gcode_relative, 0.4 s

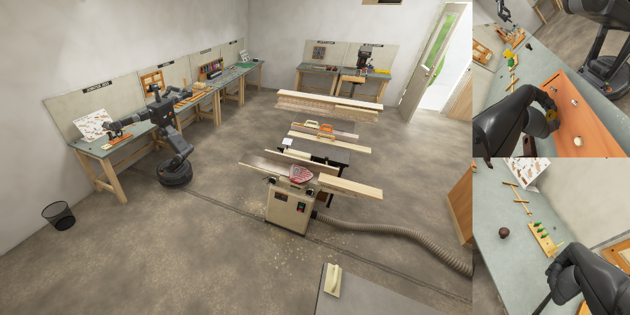R 336 -429 1068, 0 0 -100, 88 47 0, 0, tips 21 44 80, 17 48 125, 6 44 75, -10 40 67, -22 38 60. L 385 398 907, 1 0 -100, 8 100 0, 17, tips 17 -33 124, 23 -63 125, 5 -67 125, -9 -40 58, -21 -40 52. Base. Camera -1995 1818 2289, 37 -72 -59, -89 -45 -1

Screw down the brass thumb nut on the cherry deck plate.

T1 G91 G1 X1.1 Y-0.3 Z-0.5
T2 G91 G1 X1.7 Y-0.6 Z-0.1 A0.0 B0.2 C-47.2 S4.0
T2 M100 (thumb) 2.5 20.6 7.2
T2 M100 (index) 0.5 -7.4 2.3
T2 M100 (middle) -0.4 -8.7 3.7
T2 M100 (ring) -0.1 -0.2 0.9
T2 M100 (little) -0.5 -0.3 0.3
